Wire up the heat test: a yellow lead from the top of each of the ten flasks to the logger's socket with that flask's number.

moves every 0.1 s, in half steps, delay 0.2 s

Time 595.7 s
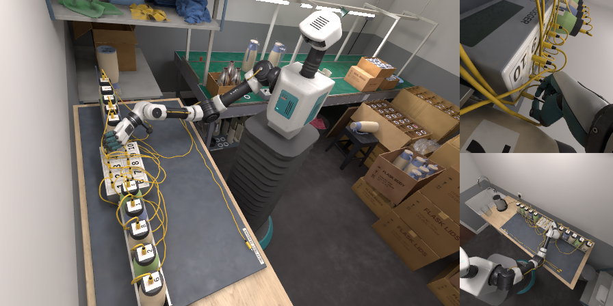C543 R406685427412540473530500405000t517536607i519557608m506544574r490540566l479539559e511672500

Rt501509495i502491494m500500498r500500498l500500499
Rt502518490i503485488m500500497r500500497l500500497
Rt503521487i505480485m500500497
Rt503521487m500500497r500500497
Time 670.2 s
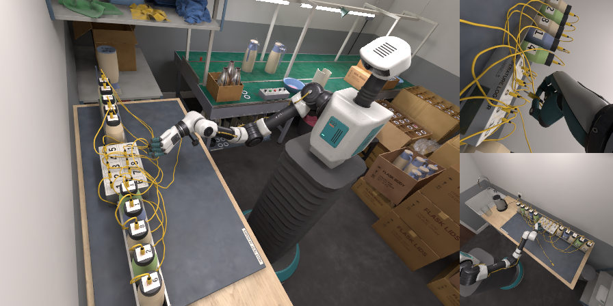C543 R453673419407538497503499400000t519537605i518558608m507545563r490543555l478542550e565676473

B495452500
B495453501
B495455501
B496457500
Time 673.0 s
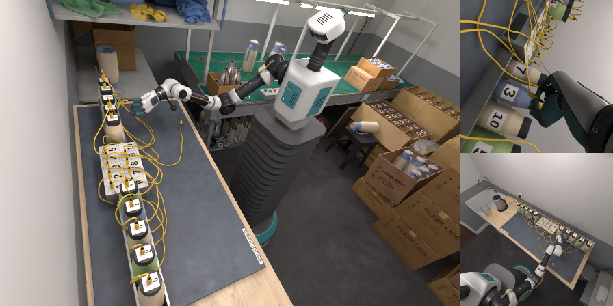C543 R420673477407538496505500400000t519537605i518558608m507545563r490543555l478542550e533676529

R538502401500482500500
R537502395500480500500
R531504394500480500500
R513506405500482500500
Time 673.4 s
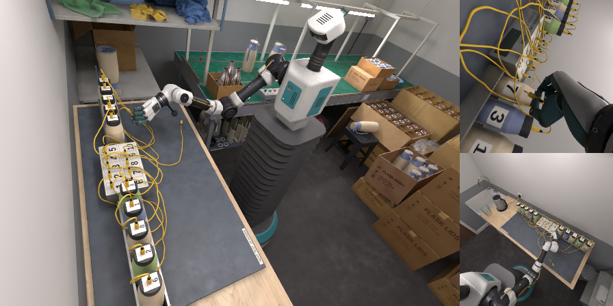C543 R425674462408538487514500401000t519537605i518558608m507545563r490543555l478542550e536676518

R489512425500486500500
R473512448500490500500t500506497i502493495
R470510474t500508497i502491495
R477506490t500509496i502490494
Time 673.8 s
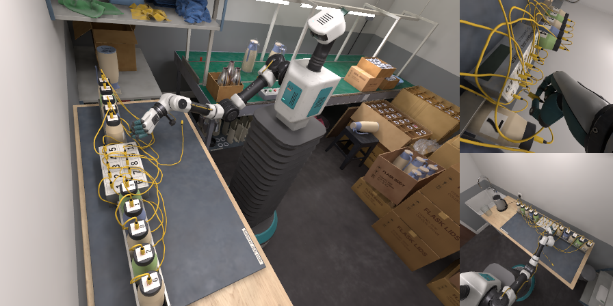C543 R428676439411538474527500404000t519537605i518558608m507545563r490543555l478542550e534670506

R490500498i501491495
R500496500t500505498i500494497
hold
hold
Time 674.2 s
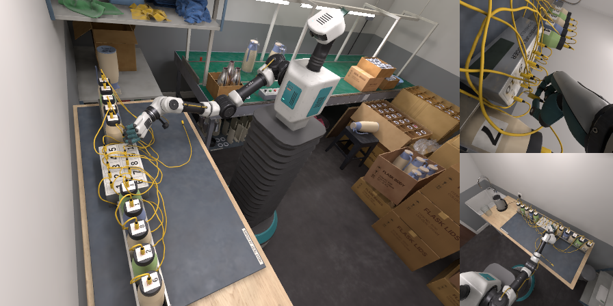C543 R423679435412538473529500404000t518537605i519558607m507545563r490543555l478542550e530664504

hold
hold
hold
hold
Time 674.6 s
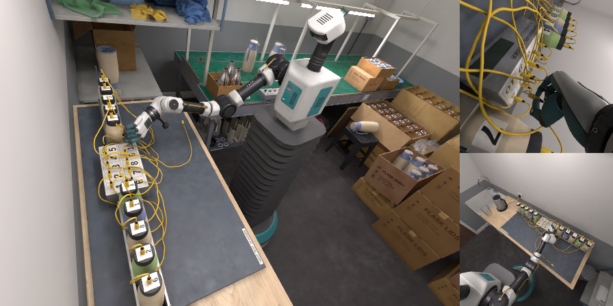C543 R423678435412538473529500404000t518537606i518558607m507545563r490543555l478542550e530664504

R498508500500500510500
R494520499503500519500
R494528499503500519500
R500522498502500514500
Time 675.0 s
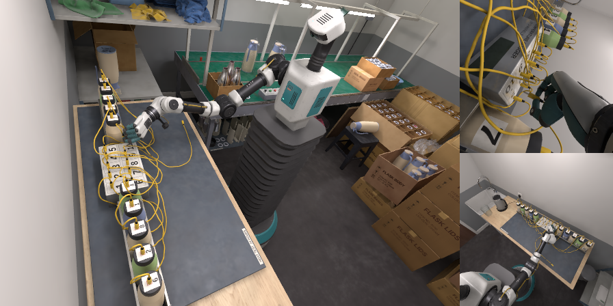C543 R423679435411536473529500404000t518537606i518558607m507545563r490543555l478542550e530664504

R504516499501500508500
R506514499
R504512499t501507497i502493497
R502512500t501508496i502492496
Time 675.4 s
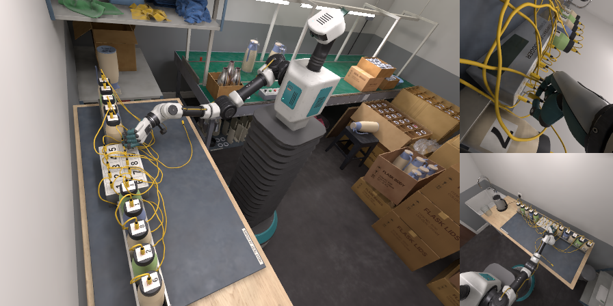C543 R422684435407527473529505404000t518537606i518558607m507545563r490543555l478542550e531665504

Rt501510495i502490495
Rt502511494i502489494
Rt502512493i502488493
R504506501t502513493i502487492
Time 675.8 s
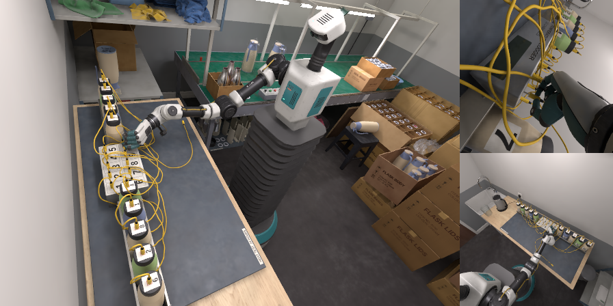C543 R422685435407526473529504404000t517538606i519558608m507545563r490543555l478542550e531665504

hold
hold
hold
hold
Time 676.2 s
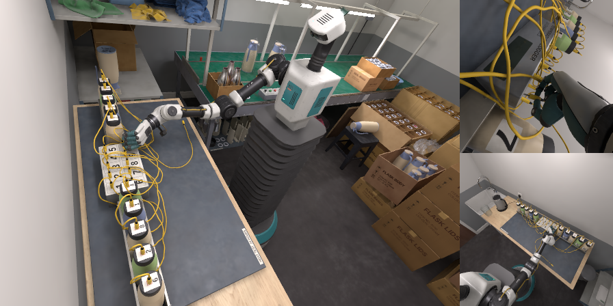C543 R421686435407527473529505404000t515538605i518558608m507545563r490543555l478542550e531665504

R504492499
R504484499
R504478499
R502476498500500502500t503509495i502490494
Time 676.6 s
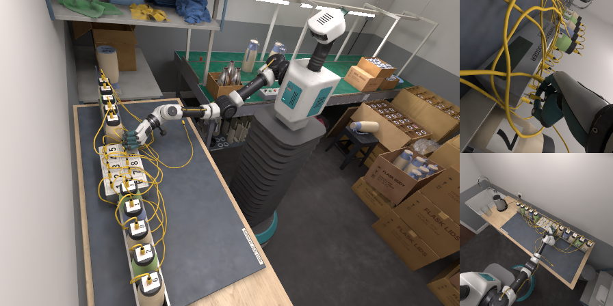C543 R422686435407527473529505404000t515538605i518558608m507545563r490543555l478542550e531665504

R502480498t502506498i501494497
R504486499
R504490501t501506497
hold
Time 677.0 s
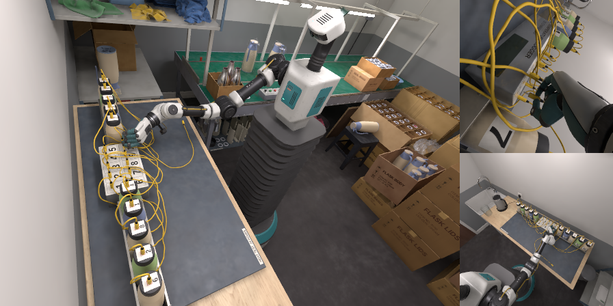C543 R422683435407526473529505405000t517538606i518558608m507545563r490543555l478542550e531665504

hold
hold
hold
hold
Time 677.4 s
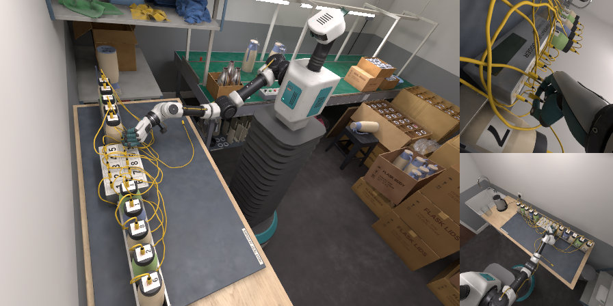C543 R422682435407526473529505404000t517537606i518558608m507545563r490543555l478542550e531666504

hold
hold
hold
hold
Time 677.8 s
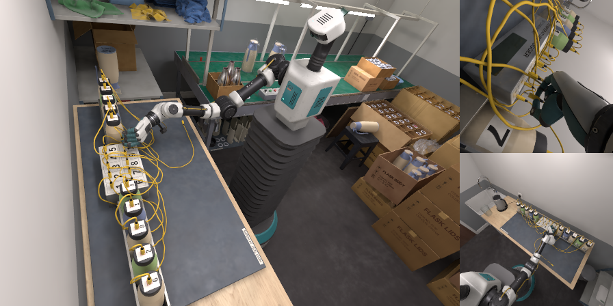C543 R422682435407526473529505404000t517537606i518558608m507545563r490543555l478542550e531666504

hold
R504504499
R506512499502500500500
R506516501
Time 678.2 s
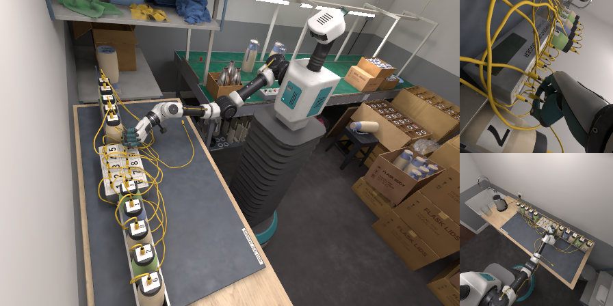C543 R422682435407526473529505404000t517537606i518558608m507545563r490543555l478542550e531666504

R504512501
R504510501
R504508499t501507497i501493496
R504508501t502508496i502491495
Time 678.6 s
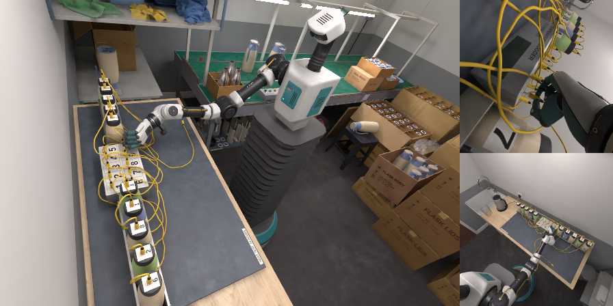C543 R422685435407526473529506405000t517537606i518558608m507545563r490543555l478542550e531666504

Rt502510495i502490494
Rt503511494i503489493
Rt503512493i503488492
Rt503513493i502486492
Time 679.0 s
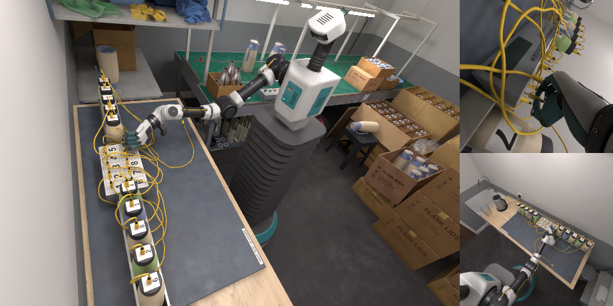C543 R422686435407526473529505404000t516538606i518558608m507545563r490543555l478542550e531666504

Rt503513492
Ri496489493
R504498499i500487492
R505496497
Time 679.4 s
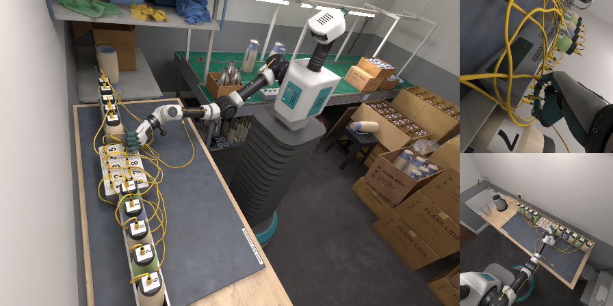C543 R422687435407527473529505405000t514538606i521557608m507545563r490543555l478542550e531666504

R504490499
R504480499
R504478499
R502478498t502510495i501490494
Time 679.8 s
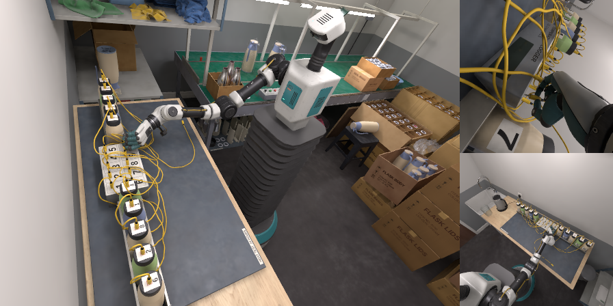C543 R422686435407527473529506405000t514538606i519557608m507545563r490543555l478542550e531666504

R502484498t502506497i501493496
R504486499
R504490501
hold
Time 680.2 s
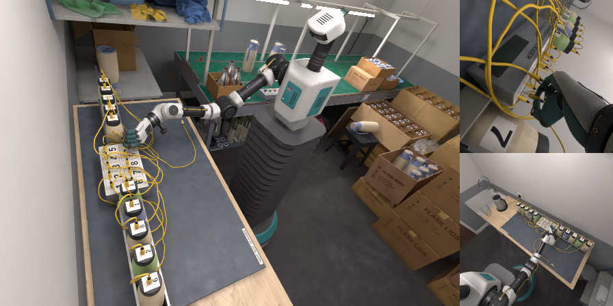C543 R422683435407527473529506405000t516537606i518557608m507545563r490543555l478542550e531666504

hold
hold
hold
hold
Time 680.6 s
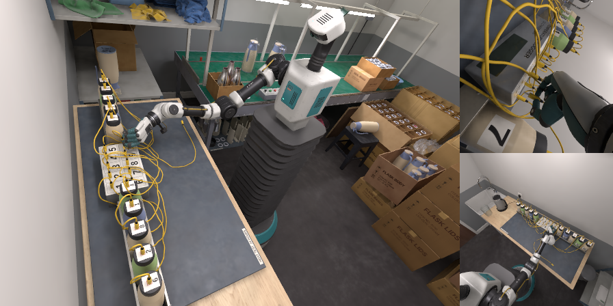C543 R422682435407527473529506405000t517537606i519557608m507545563r490543555l478542550e531666504

hold
hold
hold
R502496498495500505500
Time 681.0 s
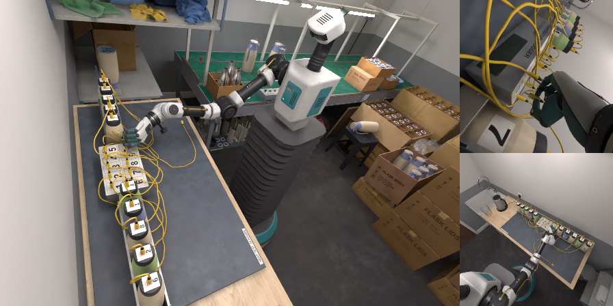C543 R422682435407527473529506405000t517537606i519557608m507545563r490543555l478542550e531666504

R503498496488500512500
R503502496485500518500
R502504498485500518500
R502506500487500514500
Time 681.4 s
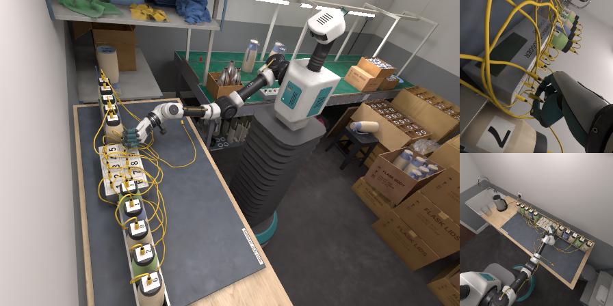C543 R422682435407524473529504404000t517537606i519557608m507545563r490543555l478542550e532667505

R502506500492500509500
R504508499
R504508499
R504508499t501508497
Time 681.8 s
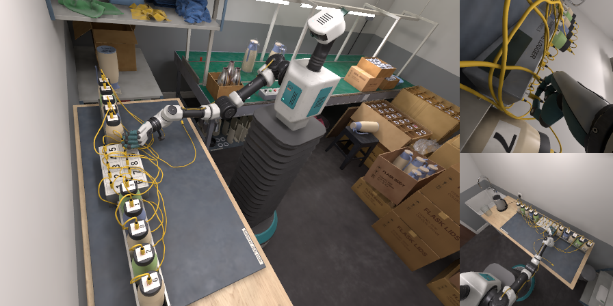C543 R421684435405511471529497404000t517537606i519557608m507545563r490543555l478542550e532668507

R504508501t501509496i501491495
R504504501t502510495i502490494
Rt502512494i502489493
Rt503513493i503487492
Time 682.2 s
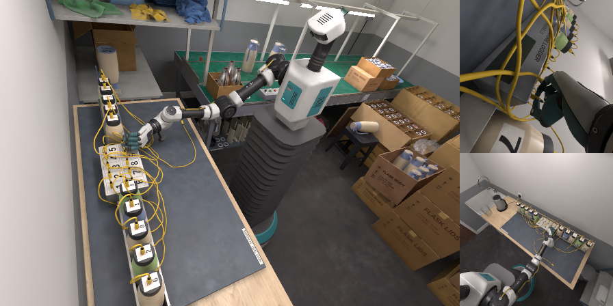C543 R422686435405510471529497404000t517537606i519557608m507545563r490543555l478542550e531668508

Rt503514492i503486491
hold
hold
R502502498
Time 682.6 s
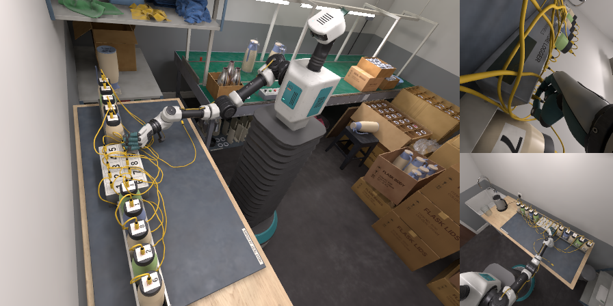C543 R422686435405510471529497404000t516537606i518557608m507545563r490543555l478542550e531668508

hold
R504502499503500492500
R504500501507500483500
R502500498508500477500
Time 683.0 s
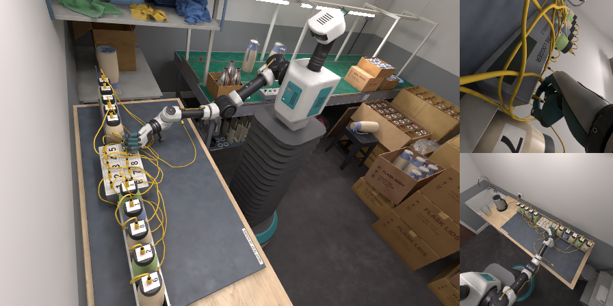C543 R421686435405510471529497404000t516538606i518557608m507545563r490543555l478542550e531667508

R502498498506500477500
R504498499506500477500
R504498499508500477500
R504498499508500477500
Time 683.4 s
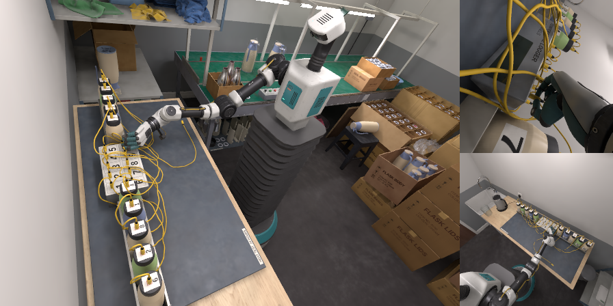C543 R421687435407524471529497404000t516538606i518557608m507545563r490543555l478542550e530665505

R504498499508500479500
R504496499
R506496499500500500500
hold
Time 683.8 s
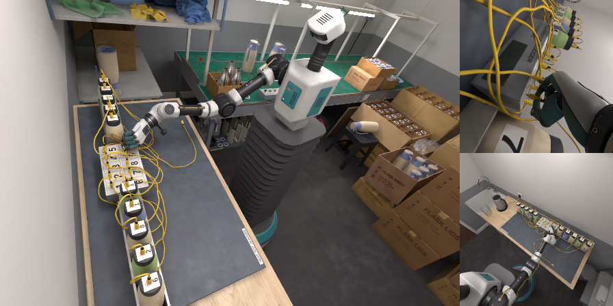C543 R421688435412538473529497404000t516537606i518557608m507545563r490543555l478542550e528661503

hold
hold
R504498501497500504500t504520487i504481487r500500501l501499501
R506498501493500507500t505524483i505478483
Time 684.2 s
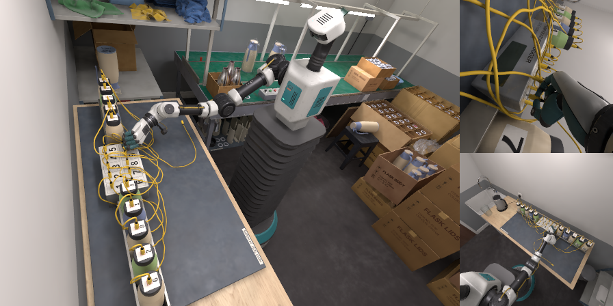C543 R421688435413540473529497404000t516537606i518557608m507545563r490543555l478542550e528662503

R506500501493500507500
R506500501495500505500i505477482
R506504501r500500499
R506506499
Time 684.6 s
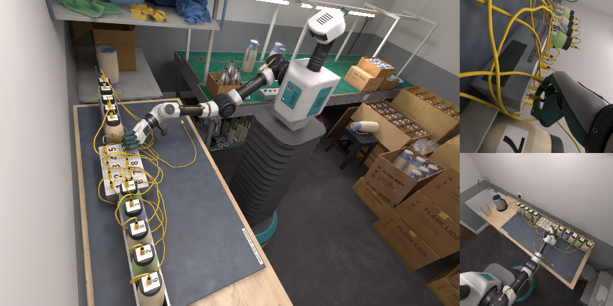C543 R421688435411536471529495404000t516538606i518557608m507545563r490543556l478541551e529663504

R504510501498500498500
R504512501497500495500
R506514501494500497500
R506516501494500499500
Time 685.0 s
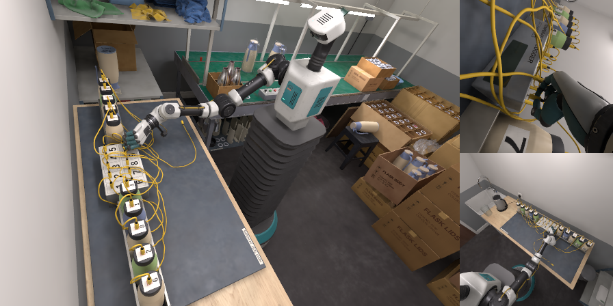C543 R421688435411535471529493404000t516538606i519557609m507545563r490543556l478541551e529664505

R508516501499500506500
R508516499506500511500
R509512497513500506500
R505510495517500497500
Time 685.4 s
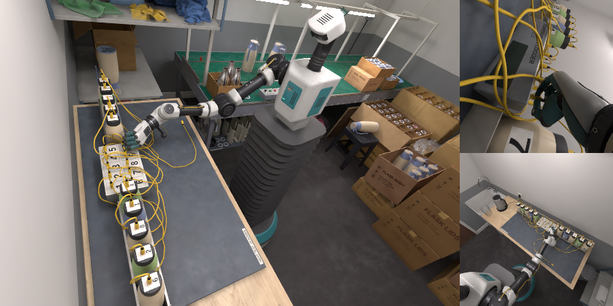C543 R422689435411533470529490405000t515538606i519557609m507545563r490543556l479541551e529664506

R503510496508500487500
R502510500498500486500
R504510501495500493500
R506510501497500504500
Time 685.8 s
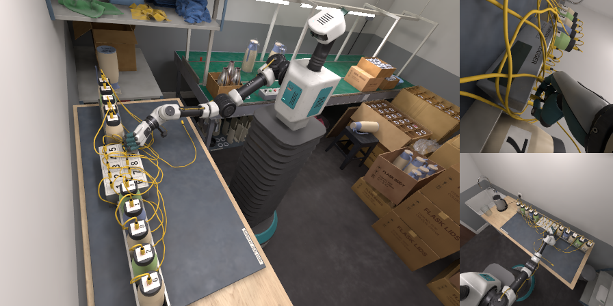C543 R422690435410534472529498404000t515538606i518557608m507545563r490543556l479541551e529663504

R508512501499500506500
hold
hold
R506504499
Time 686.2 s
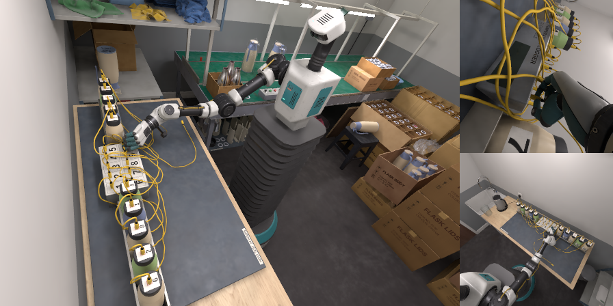C543 R422690435411535471529494404000t515538606i519557609m507545563r490543556l479541551e529663505

R506498499
R504494499
R504490499
hold
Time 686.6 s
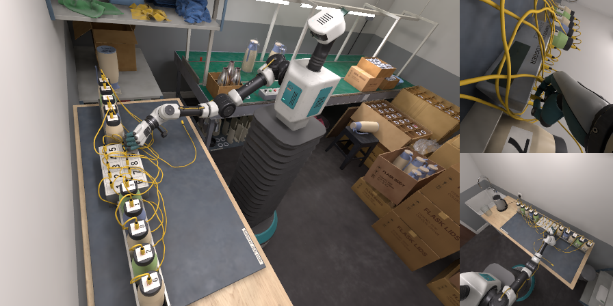C543 R422690435411535471529494404000t515538606i519557609m507545563r490543556l479541551e529663505

hold
Rt505524482l500501500
Rt504518488i504483488m500499503r500499502l500500501
R506494499t503504496i501496495m500498507r500499504l500499503
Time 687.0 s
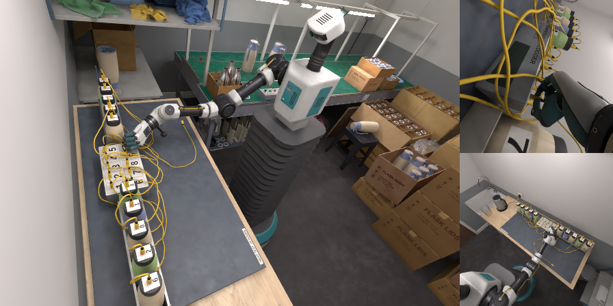C543 R422689435411535471529494404000t516538606i519557609m507545563r490543556l479541551e529664505

R506496499t501493500i499506499m500499507r500497507l501498507
Rt501491500i499508499r500498508l500499504
R508494501t501491501i499508500m500500502
R523488506t500496501i499506501m500500502r500500502l500500502
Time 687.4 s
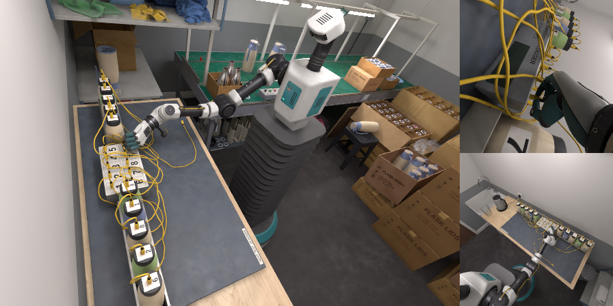C543 R422689435411535471529494404002t517535606i518559607m507543569r490541561l479540556e529664505

R540484515i499504501m500500504r500500501
R556482538498506498500t500501500
R566482564497514495500i500499500l500500501
R566488587497528491500i500498500
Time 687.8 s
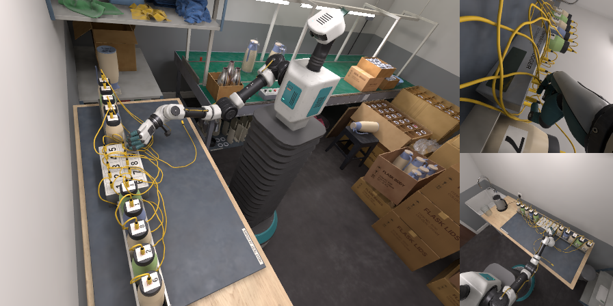C543 R427688437411535471529494404011t517529607i517567608m507543573r490540565l478540558e533669507

R561494602496538487500l500499501
R554498609495542483500i500498500
R551502613495544483500i500499500
R549502612495544485500l501500500
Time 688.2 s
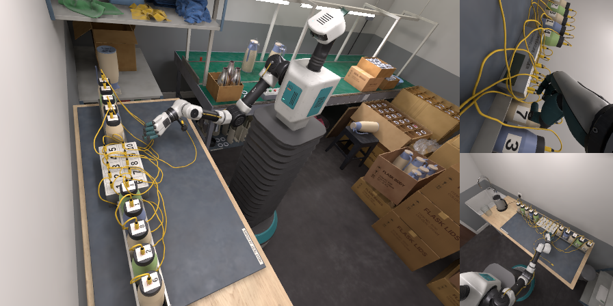C543 R440686457410542489508490401010t518529607i517565608m507544574r490540566l478539559e548684516

R549502612495544485500
R549502612497544483500
R549502612497544483500
R549502612497544483500
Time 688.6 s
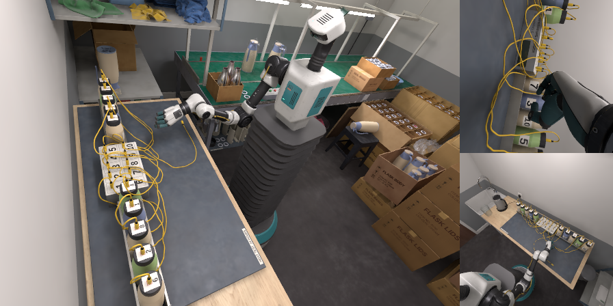C543 R450688481416553513476487404010t518530607i517565608m507544574r490540566l479539559e560692527

R549502612495544483500
R549502612497544483500
R549502612497544483500
R549504612497544483500
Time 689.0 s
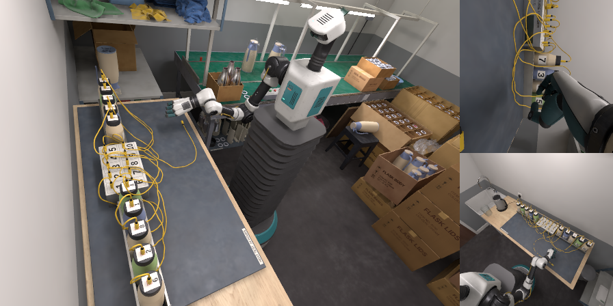C543 R461689505431563535447488416010t518530607i517565608m507544574r490540566l479539559e567694541

R547506614495544483500
R545510614497544483500
R540518607497542483500
R524534581497536485500
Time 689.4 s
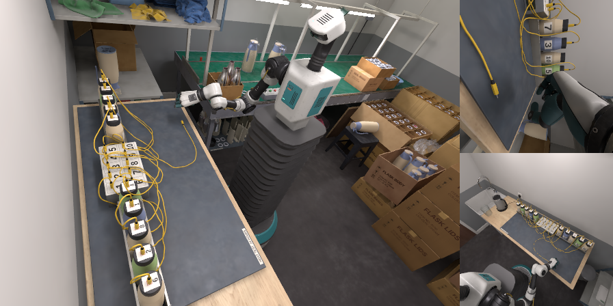C543 R472691529451572550423493436010t518530607i517565608m507544574r490540566l479539559e569690562

R507548552498528487500
R495548519499516492500
R490536500
R493518493502502500500
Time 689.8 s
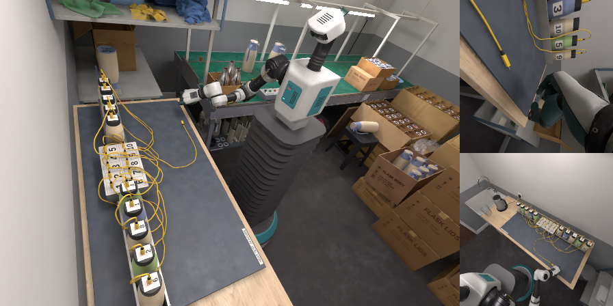C543 R477699545471577557411499455010t518530607i517565608m507544574r490540566l479539559e568681580

R497504495
hold
hold
hold
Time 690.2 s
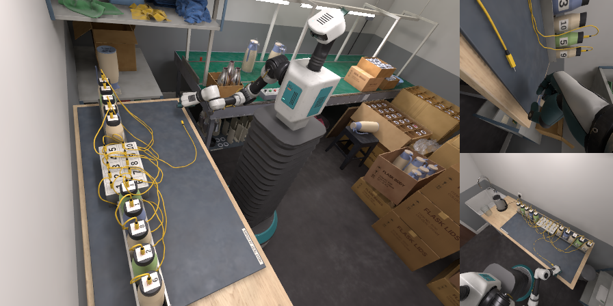C543 R476702544472577558410500457010t518530607i517565608m507544574r490540566l479539559e570684576

hold
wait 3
R499498496
hold
hold
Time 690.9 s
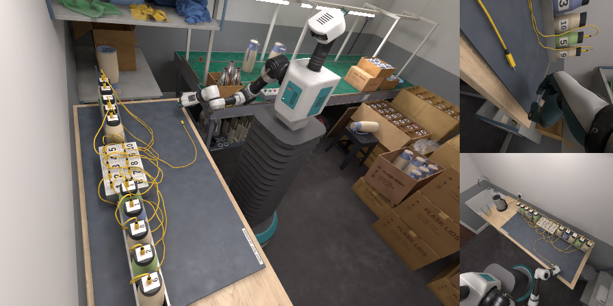C543 R476702544472577558410500457010t518530607i517565608m507544574r490540566l479539559e569684576

hold
R505498483500502500500
R508498465500506500500
R514498446500510500500
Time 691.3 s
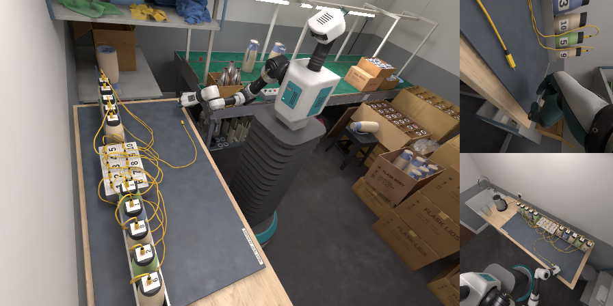C543 R475703544472576558410500457010t518530607i517565608m507544574r490540566l479539559e569684576

R518498432500512498500
R518498430500510498500
R515496438500508500500
R513498451500506500500
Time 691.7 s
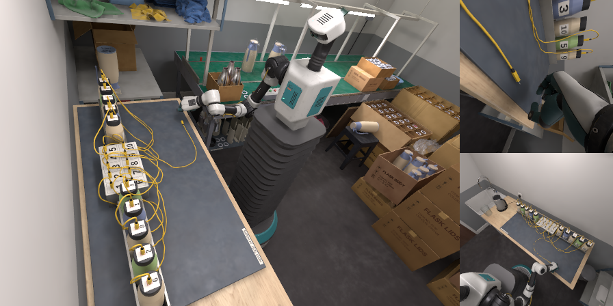C543 R479703533477577559407500463010t518530607i517565608m507544574r490540566l479539559e573693555

R510498465
hold
R503498494
hold
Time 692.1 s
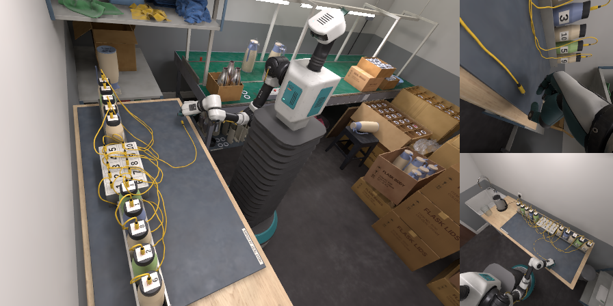C543 R481703524479577560406501466010t518530607i517565608m507544574r490540566l479539559e576696537

hold
hold
R493510495
R483526491
R477540490
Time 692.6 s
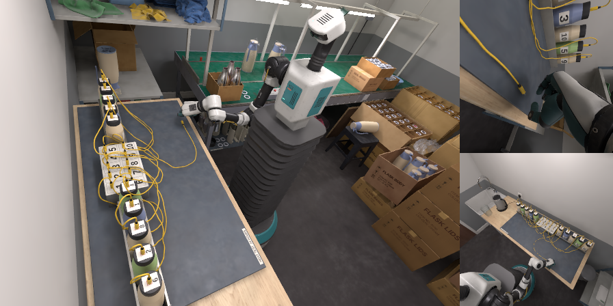C543 R481703524479577560406500466010t518530607i517565608m507544574r490540566l479539559e577696536

R479546490502500502500
R489540494
R499528496
R502518498
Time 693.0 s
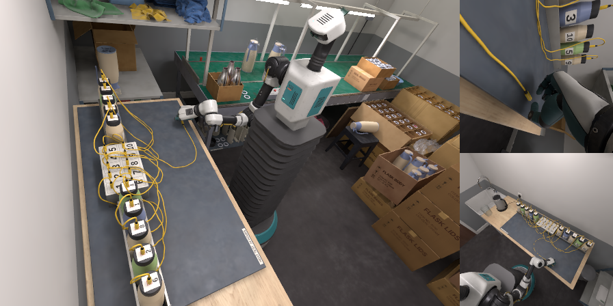C543 R477711522479576561406500466010t518530607i517565608m507544574r490540566l479539559e576696536

R504516499
R504516499
R506522499
hold
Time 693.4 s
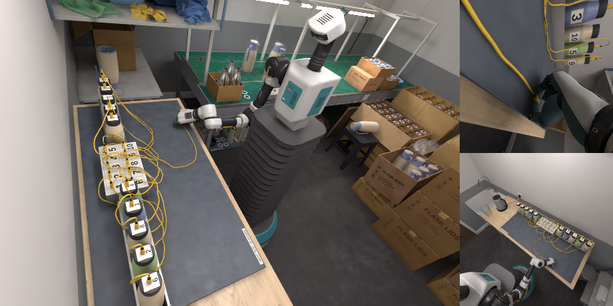C543 R476715522478576561406499466010t517530606i518564608m507544574r490540566l479539559e577696536

hold
Rt501502500i500497500
Rt501506498i501493498m500500497r500501498l500500498
Rt502511496i502489496r500500497
